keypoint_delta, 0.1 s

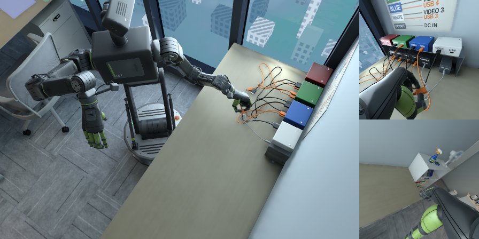R -372 1001 454, 0 100 0, 9 0 -100, 96, tips 15 -12 123, 21 106 124, 4 106 125, -13 107 122, -28 104 102. L 227 1393 724, 9 88 -47, -98 -1 -21, 5, tips 19 -31 107, 18 -57 109, 7 -45 63, -10 -42 57, -22 -42 51. Base. Camera 1526, -7 89 44, 100 8 0

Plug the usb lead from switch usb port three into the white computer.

R500500500 L500490471529502506517501511t499486490i504519486m500500500r500501500l501501501 B500500500
